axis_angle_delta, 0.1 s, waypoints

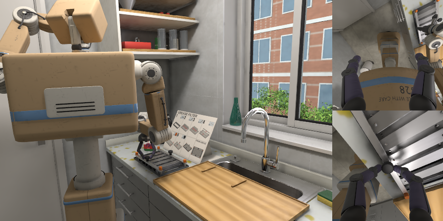R 322 -282 62, 0 1 -100, -16 -99 -1, 24, tips 0 -21 146, 0 20 146. L 284 14 504, 0 0 -100, 0 -100 0, 126, tips 0 75 146, 0 -74 147. Base. Camera -926 -156 552, 97 -19 -17, -20 -98 -4

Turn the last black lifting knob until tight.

right position: 0.0 0.0 -0.1; rotation: 0.00 0.00 -1.00 25.2; gripper: 0.9; thumb: 0.0 0.5 -0.2; index: 0.0 -0.8 -0.2
left position: 0.1 0.0 0.0; rotation: -0.67 -0.74 -0.05 0.1
